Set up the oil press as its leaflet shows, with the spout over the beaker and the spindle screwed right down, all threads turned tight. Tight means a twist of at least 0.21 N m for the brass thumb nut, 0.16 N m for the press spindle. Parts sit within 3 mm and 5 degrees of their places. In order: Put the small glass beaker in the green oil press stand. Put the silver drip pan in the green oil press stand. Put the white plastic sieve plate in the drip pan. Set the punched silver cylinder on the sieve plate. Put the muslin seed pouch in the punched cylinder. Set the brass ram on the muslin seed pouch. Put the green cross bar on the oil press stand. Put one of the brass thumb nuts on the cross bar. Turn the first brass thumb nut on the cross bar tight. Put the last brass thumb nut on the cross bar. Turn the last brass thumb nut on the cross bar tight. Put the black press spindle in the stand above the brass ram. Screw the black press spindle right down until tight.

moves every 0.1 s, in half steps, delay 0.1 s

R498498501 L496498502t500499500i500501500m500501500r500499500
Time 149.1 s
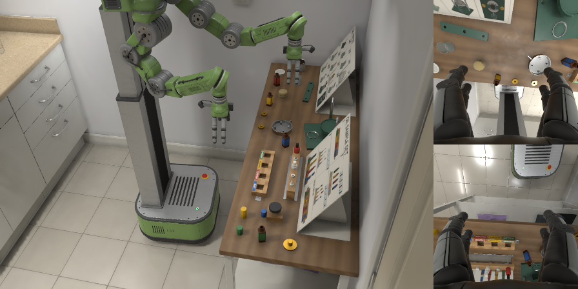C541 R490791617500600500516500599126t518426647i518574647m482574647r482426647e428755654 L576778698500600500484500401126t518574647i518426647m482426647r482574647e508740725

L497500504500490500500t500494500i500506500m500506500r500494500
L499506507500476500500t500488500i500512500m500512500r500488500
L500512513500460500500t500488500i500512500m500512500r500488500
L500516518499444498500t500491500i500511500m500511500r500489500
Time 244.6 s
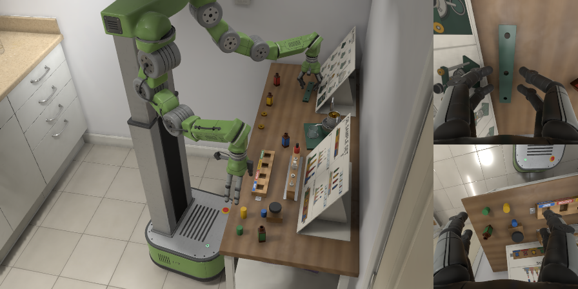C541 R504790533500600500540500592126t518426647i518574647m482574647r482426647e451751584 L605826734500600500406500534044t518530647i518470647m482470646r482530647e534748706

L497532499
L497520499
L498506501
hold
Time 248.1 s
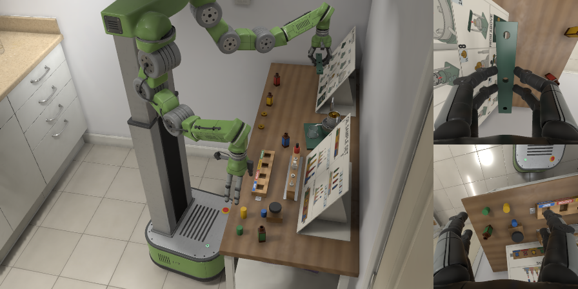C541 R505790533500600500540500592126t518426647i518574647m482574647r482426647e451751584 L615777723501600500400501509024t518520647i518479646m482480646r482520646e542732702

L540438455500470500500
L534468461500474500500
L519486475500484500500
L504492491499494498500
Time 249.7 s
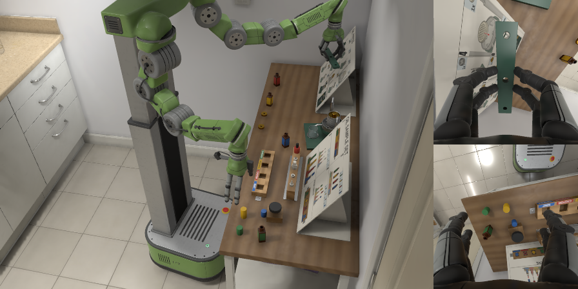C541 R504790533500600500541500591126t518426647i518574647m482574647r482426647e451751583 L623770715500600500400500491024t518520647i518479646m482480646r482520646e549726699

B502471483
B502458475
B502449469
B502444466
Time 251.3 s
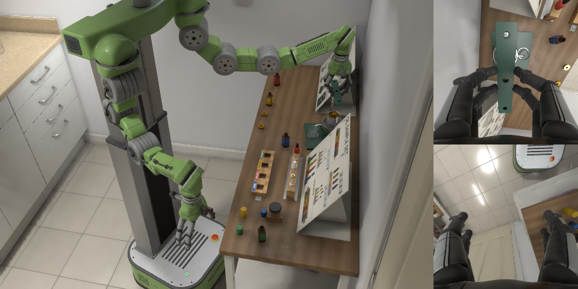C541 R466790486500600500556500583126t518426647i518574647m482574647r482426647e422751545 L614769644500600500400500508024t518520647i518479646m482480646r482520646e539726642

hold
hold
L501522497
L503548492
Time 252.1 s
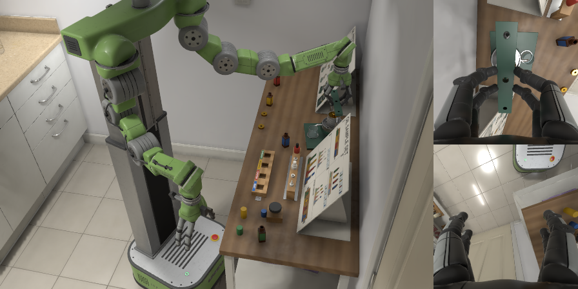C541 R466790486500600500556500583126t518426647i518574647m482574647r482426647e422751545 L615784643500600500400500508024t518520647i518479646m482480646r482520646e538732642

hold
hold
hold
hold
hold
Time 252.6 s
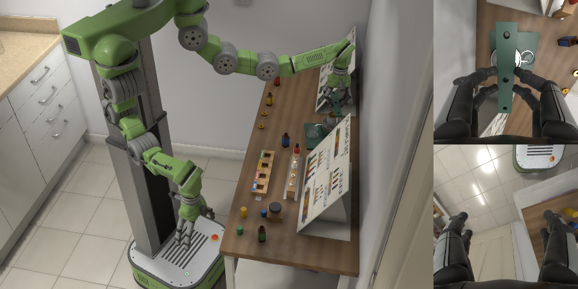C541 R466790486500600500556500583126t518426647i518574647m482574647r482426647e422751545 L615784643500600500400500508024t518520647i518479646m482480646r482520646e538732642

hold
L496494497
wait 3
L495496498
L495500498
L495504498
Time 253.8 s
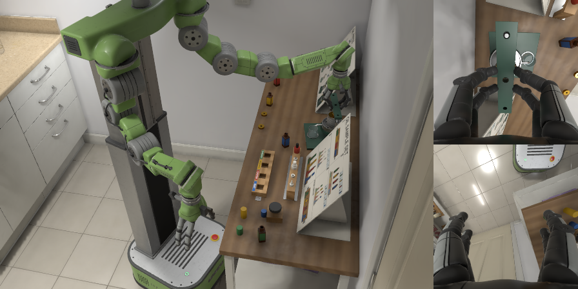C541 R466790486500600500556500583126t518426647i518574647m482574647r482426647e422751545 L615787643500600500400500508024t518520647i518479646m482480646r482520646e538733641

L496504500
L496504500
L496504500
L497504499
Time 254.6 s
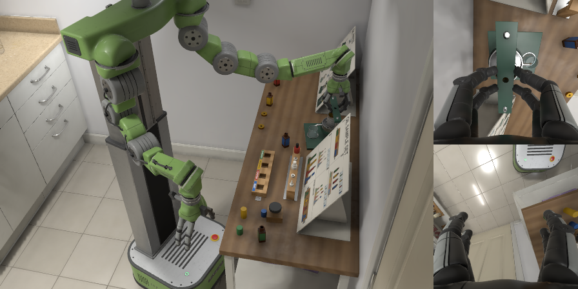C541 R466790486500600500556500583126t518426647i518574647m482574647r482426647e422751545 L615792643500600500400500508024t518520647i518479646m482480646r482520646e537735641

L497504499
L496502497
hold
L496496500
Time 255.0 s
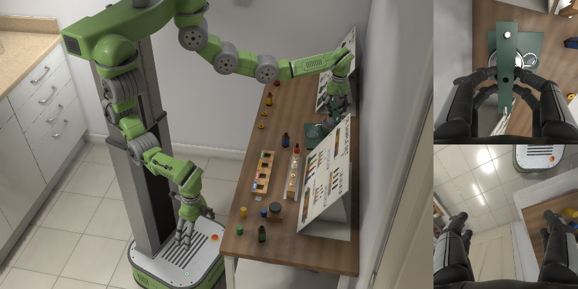C541 R466790486500600500556500583126t518426647i518574647m482574647r482426647e422751545 L615793643500600500400500508024t518520647i518479646m482480646r482520646e537735641

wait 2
L496498500t500493498i500511497m500510497r500491498
Lt500500501i500501500m500501500r500499500
Lt500501500i500499500m500499500r500501500
Lt500501500i500499500m500499500r500501500
Lt500502499i500498499m500498499r500502499
Lt500503500i500498500m500498500r500503500
Lt500506500i500494500m500494500r500506500
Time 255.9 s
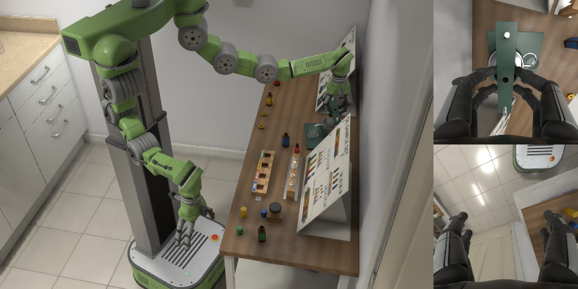C541 R466790486500600500556500583126t518426647i518574647m482574647r482426647e422751545 L615793643500600500400500508030t518522647i518477647m482477646r482522646e537735641

Lt500505500i500495500r500505500
Li500497500m500497500
L497494499
L496472500
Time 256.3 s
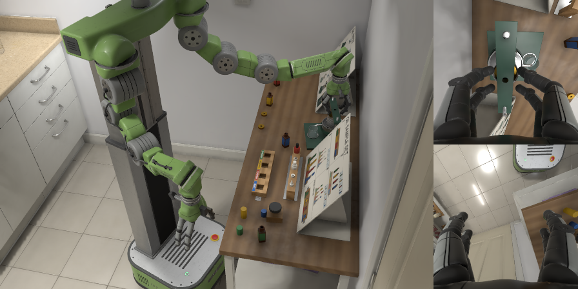C541 R466790486500600500556500583126t518426647i518574647m482574647r482426647e422751545 L615793643500600500400500508040t518528647i518472647m482472646r482528646e537735641

L491450504
L465442524
L432450547
L409484563
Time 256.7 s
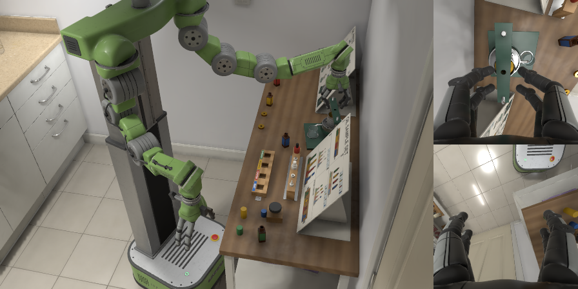C541 R466790486500600500556500583126t518426647i518574647m482574647r482426647e422751545 L610784646501600500400501508040t518528647i518472647m482472646r482528646e532738644

L398520573
L394542575500498504500
L396548574
L398550573501498502500
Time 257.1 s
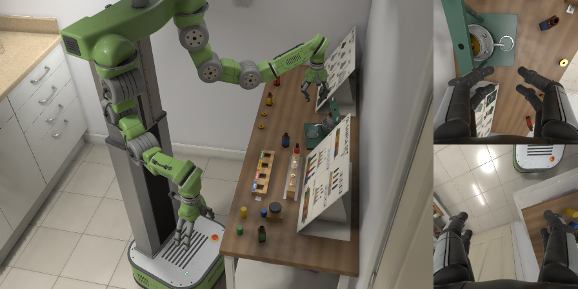C541 R466790486500600500556500583126t518426647i518574647m482574647r482426647e422751545 L586789663501600499400501507040t518528647i518472647m482472646r482528646e513749649

L397550576501498502500
L396550574e419532509
L396550574e422526505
L396550574501498502500e427526501
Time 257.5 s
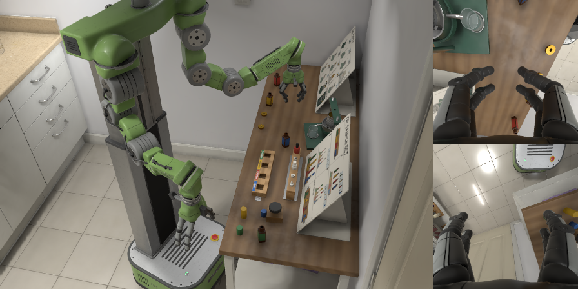C541 R466790486500600500556500583126t518426647i518574647m482574647r482426647e422750545 L568798677501600499400501507040t518528647i518472647m482472646r482528646e495757651

L396552574e434526497
L404558568501498502500
L419564558
L451564536
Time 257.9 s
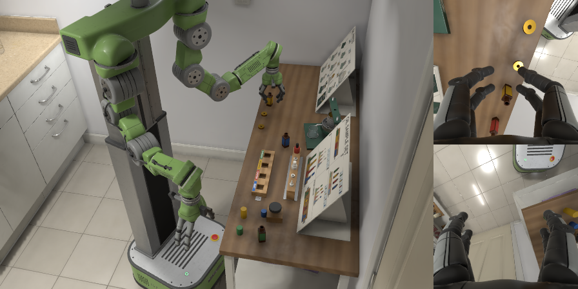C541 R466790486500600500556500583126t518426647i518574647m482574647r482426647e423750545 L547810692501600499400501505040t518528647i518472647m482472646r482528646e483763650

L482558513
L496536502
hold
L497502499
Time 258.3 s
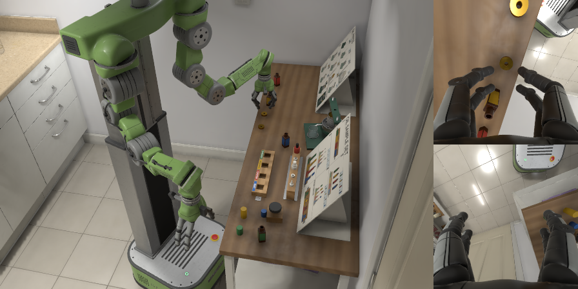C541 R466790486500600500556500583126t518426647i518574647m482574647r482426647e423750545 L543820695500600500400500505040t518528647i518472647m482472646r482528646e481765649

hold
hold
hold
hold
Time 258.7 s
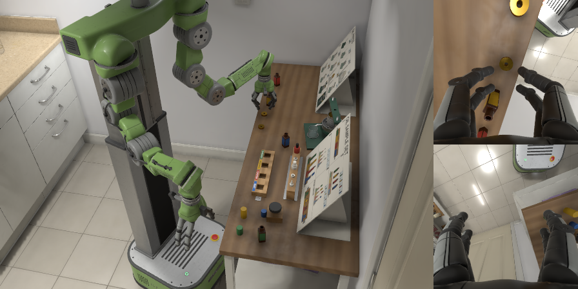C541 R466790486500600500556500583126t518426647i518574647m482574647r482426647e423750545 L543820695500600500400500505040t518528647i518472647m482472646r482528646e481765649

hold
hold
L499500503
hold
L498500501
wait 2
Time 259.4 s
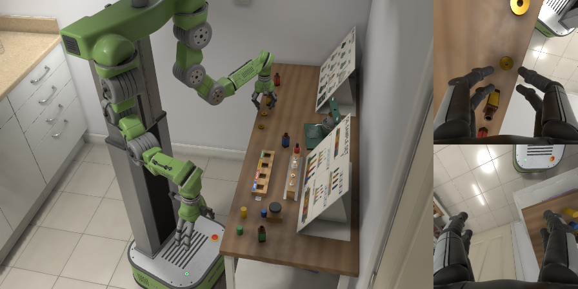C541 R466790486500600500556500583126t518426647i518574647m482574647r482426647e423750545 L543821695500600500400500505040t518528647i518472647m482472646r482528646e481765649

L499516498
L498532496
L497536499
L498532501
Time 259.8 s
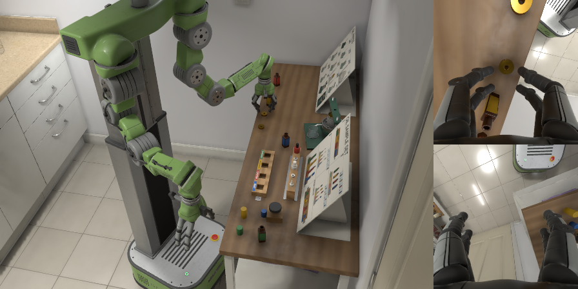C541 R466790486500600500556500583126t518426647i518574647m482574647r482426647e423750545 L543827695500600500400500505040t518528647i518472647m482472646r482528646e481766649

L498522501
hold
hold
hold
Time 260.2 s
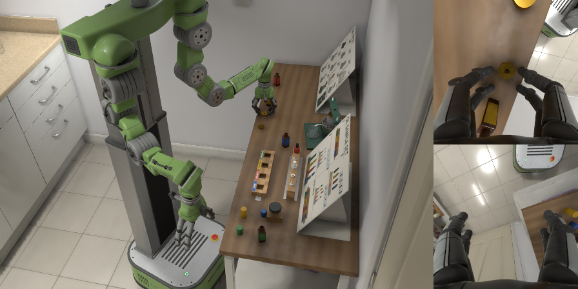C541 R466790486500600500556500583126t518426647i518574647m482574647r482426647e423750545 L543829695500600500400500505040t518528647i518472647m482472646r482528646e481767649

L498500501
hold
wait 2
L496498500t500494500i500506500m500505500r500495500
Lt500489500i500511500m500511500r500490500
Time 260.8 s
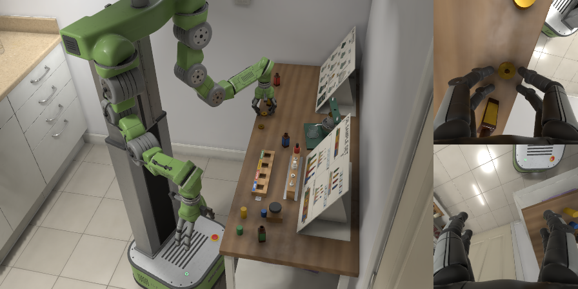C541 R466790486500600500556500583126t518426647i518574647m482574647r482426647e423750545 L543829695500600500400500505035t518525647i518474647m482474646r482526646e481767649

Lt500497499i500504499m500504499r500496499
L498498501501500502500t500493498i500510497m500510498r500490498
Lt500490496i500515494m500514495r500486495
Lt500488496i500516494m500515495r500485495
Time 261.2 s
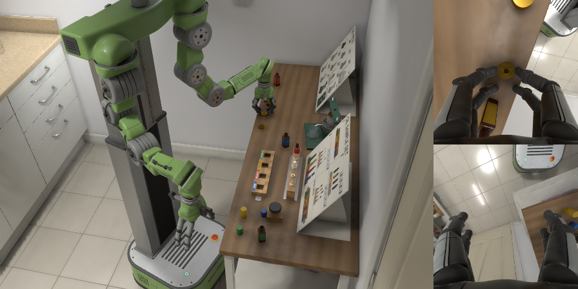C541 R466790486500600500556500583126t518426647i518574647m482574647r482426647e423750545 L543829695500600500400499505023t518520646i518480645m482487644r482513643e481767649

Lt500489496i500516495m500511496r500489496
Lt500488496i500516495
Lr500497500
Lm500502500
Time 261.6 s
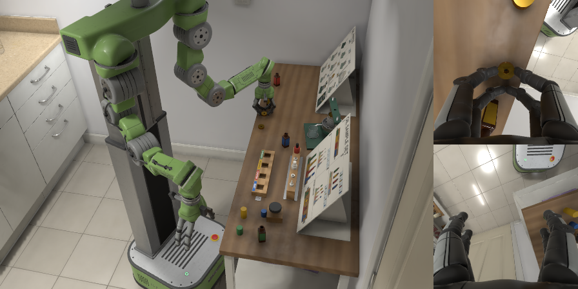C541 R466790486500600500556500583126t518426647i518574647m482574647r482426647e423750545 L543829695500600500400500505023t518519646i518480646m482493641r482507641e481767649

hold
hold
L498474501
L501448497499498498500
L517428480500492500500
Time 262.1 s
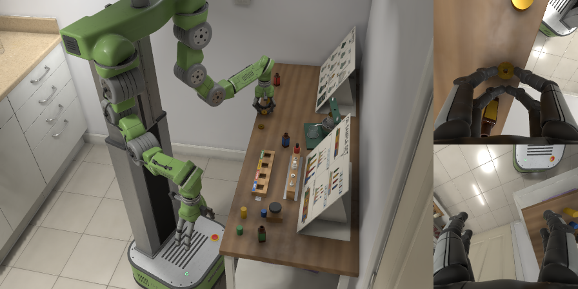C541 R466790486500600500556500583126t518426647i518574647m482574647r482426647e423750545 L543822694500600500400500504023t518519646i518480646m482493642r482507642e481766649

L539420458500486500500
L563426438500478500500
L577440421498472501500
L585448415498470501500
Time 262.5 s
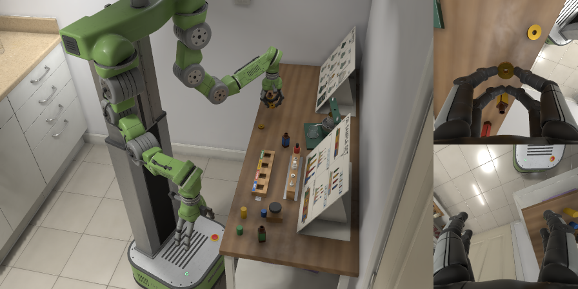C541 R466790486500600500556500583126t518426647i518574647m482574647r482426647e422750545 L558808680500600501401500487023t518519646i518480646m482493642r482507642e488762649

L586448412497470499500
L586448412499470498500
L584448413499470498500
L582446414499470498500
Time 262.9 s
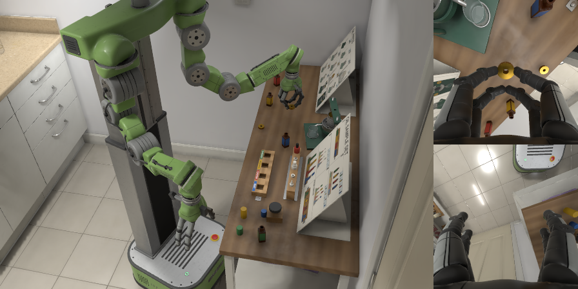C541 R466790486500600500556500583126t518426647i518574647m482574647r482426647e422750545 L577797661500600501406500465023t518519646i518480646m482493642r482507642e502757647

L584446413497470499500
L585446415497470499500
L583448416499470498500
L580448418499470498500
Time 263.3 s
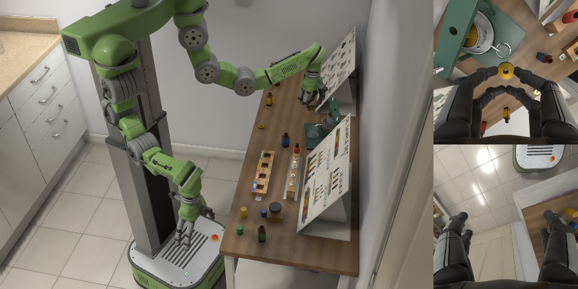C541 R466790486500600500556500583126t518426647i518574647m482574647r482426647e422750545 L593788645499600501415500447023t518519646i518480646m482493642r482507642e520748642

L575454422499472498500
L559470439499478498500
L539488458498486496500
L517496480
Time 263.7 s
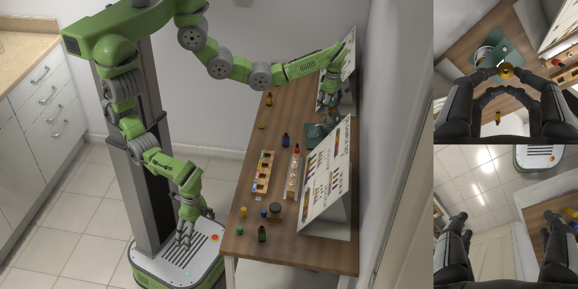C541 R466790486500600500556500583126t518426647i518574647m482574647r482426647e422750545 L607782631499600500425499433023t518519646i518480646m482493642r482507642e533739636

L503500496499498498500
hold
L496500502499500498500
hold
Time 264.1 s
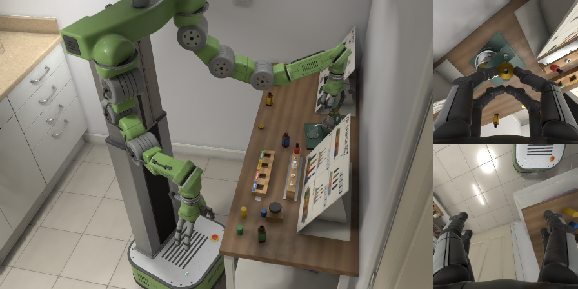C541 R466790486500600500556500583126t518426647i518574647m482574647r482426647e422750545 L607782631500600500426500433023t518519646i518480646m482493642r482507642e533739636

L498500501
hold
hold
hold
hold
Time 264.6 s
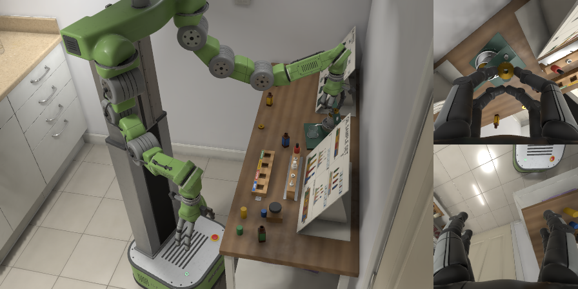C541 R466790486500600500556500583126t518426647i518574647m482574647r482426647e422750545 L608782631500600500426500433023t518519646i518480646m482493642r482507642e533740636

hold
L496496500
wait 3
L497498499
L500500496
L503502492
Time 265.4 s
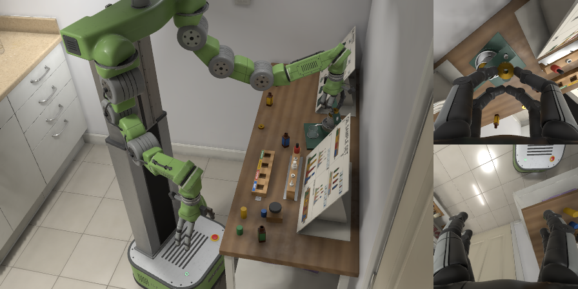C541 R466790486500600500556500583126t518426647i518574647m482574647r482426647e422750545 L608783631500600500426500433023t518519646i518480646m482493642r482507642e533740636

L503502492
L503502492
L504500494
L504500494
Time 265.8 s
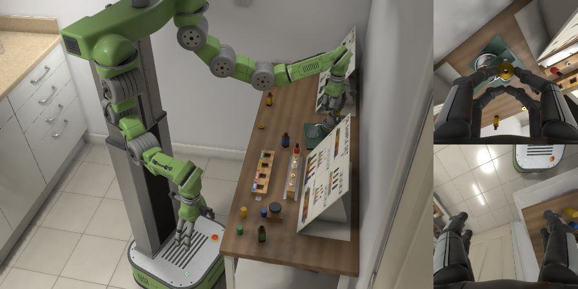C541 R466790486500600500556500583126t518426647i518574647m482574647r482426647e422750545 L609783629500600500426500433023t518519646i518480646m482493642r482507642e534739635

L501502493
L502504495
L501504497
L497506499
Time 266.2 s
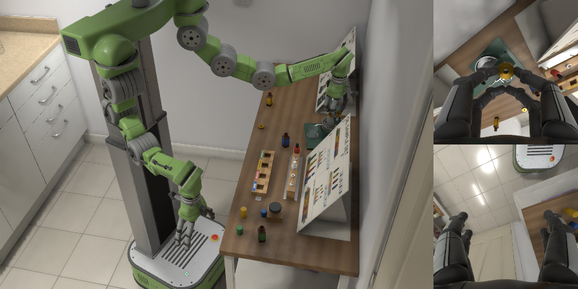C541 R466790486500600500556500583126t518426647i518574647m482574647r482426647e422750545 L610785628500600500426500433023t518519646i518480646m482493642r482507642e535738634

L496508500
L496510500
L497508499
L497508499
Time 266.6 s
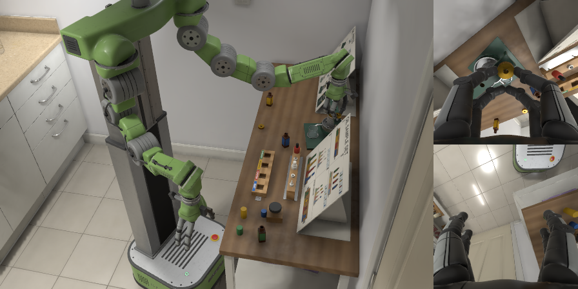C541 R466790486500600500556500583126t518426647i518574647m482574647r482426647e422750545 L610787628500600500426500433023t518519646i518480646m482493642r482507642e535739634

L496508500
L496506502t500490497i500518494
hold
L496498500
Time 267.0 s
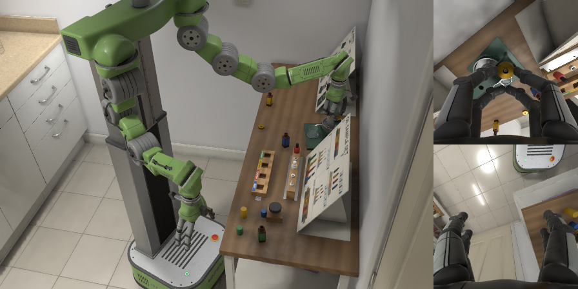C541 R466790486500600500556500583126t518426647i518574647m482574647r482426647e422750545 L610789628500600500426500433023t518519646i518480646m482493642r482507642e534741634

hold
Re501498497 Le502508499
hold
hold
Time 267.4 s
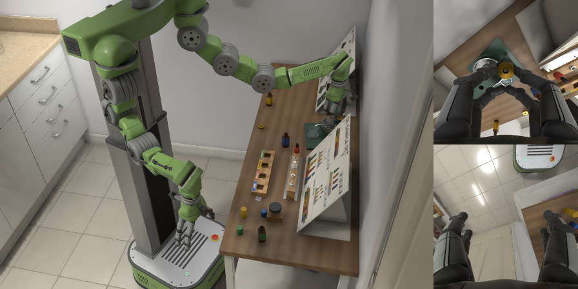C541 R466790486500600500556500583126t518426647i518574647m482574647r482426647e422750546 L610789628500600500426500433023t518519646i518480646m482493642r482507642e535742634

hold
L498498501500510500500
L499496503500526500500
L502496504500550500500
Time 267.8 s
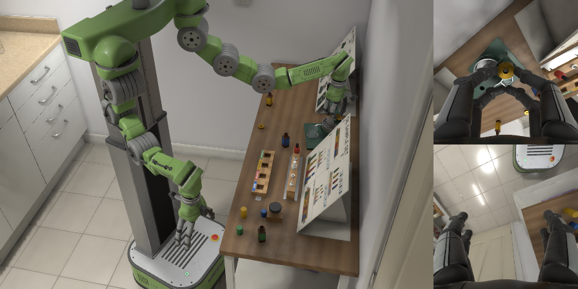C541 R466790486500600500556500583126t518426647i518574647m482574647r482426647e422750546 L611788629500600500417500444023t519519646i518480646m482493642r482507642e535742635

L506498504500572500500
L509498504500592500500
L511496504500604500500
L513498498500610500500
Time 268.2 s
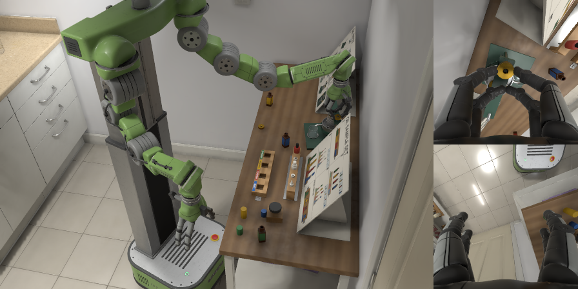C541 R466790486500600500556500583126t518426647i518574647m482574647r482426647e422750546 L614789629500600500400500509023t519519646i518480646m482493642r482507642e537739635

L512498496500612500500
L510496493499612498500
L508498489499612498500
L504498487502612499500
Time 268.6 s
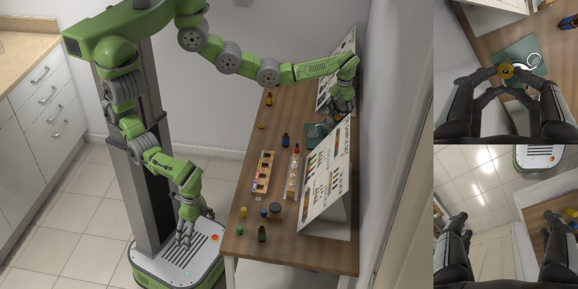C541 R466790486500600500556500583126t518426647i518574647m482574647r482426647e422750546 L617789628500600500432500573023t518519646i518480646m482493642r482507642e540735634

L502498486502612499500
L499498485500614500500
L496498484500614500500
L493498486500612500500
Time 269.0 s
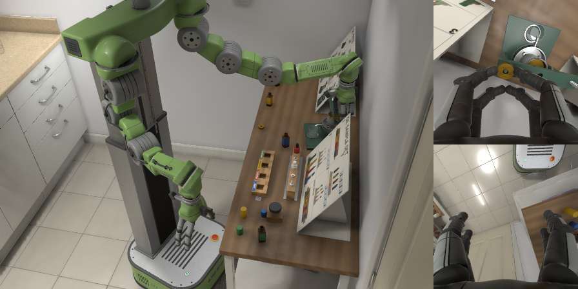C541 R466790486500600500556500583126t518426647i518574647m482574647r482426647e422750546 L618789624500600500518500598023t518519646i518480646m482493642r482507642e541732632

L488498486500612500500
L485498487500612500500
L484498490502612499500
L481498494502612499500
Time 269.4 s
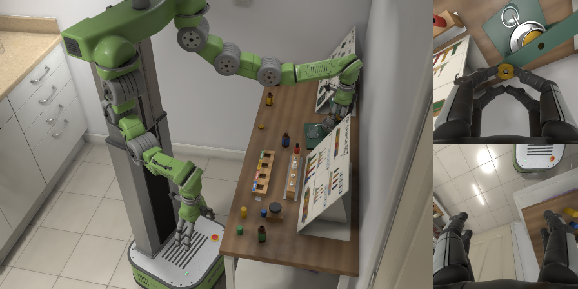C541 R466790486500600500556500583126t518426647i518574647m482574647r482426647e422750546 L616789621500600500585500553023t518519647i518480646m482493642r482507642e539732631

L480498496500612500500i500516493r500499499
L480498501500612500500
L479498504500612500500
L481498507502610499500
